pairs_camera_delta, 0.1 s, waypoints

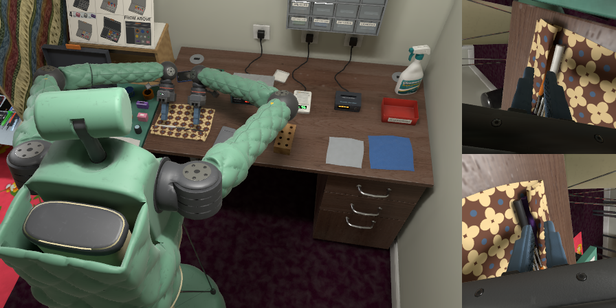R -156 -146 1916, -9 98 17, -16 15 -97, 14. L -304 -167 1940, -10 98 17, 17 -15 97, 14. Base. Camera 1673, -5 -59 -81

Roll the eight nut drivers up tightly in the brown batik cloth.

R: position x=-1 y=+0 z=+0 rotation rx=+0.0 ry=+0.2 rz=+0.2 | L: position x=-1 y=-1 z=+0 rotation rx=+0.1 ry=-0.4 rz=-0.2 | base forward=+0 left=+0 turn_left=+0.0
